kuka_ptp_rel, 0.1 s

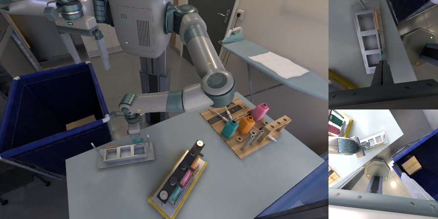R joints 107 25 -78 120 -67 98 -81, 439 -56 471, 0 0 -100, 0 -100 0, 128. L joints 80 32 -109 113 72 -72 23, 505 127 100, -1 0 -100, -89 -47 0, 3. Torso joints 856. Base. Camera 865 381 789, -64 -20 -74, -30 95 1

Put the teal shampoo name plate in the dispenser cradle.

L: GRIP(0.0)
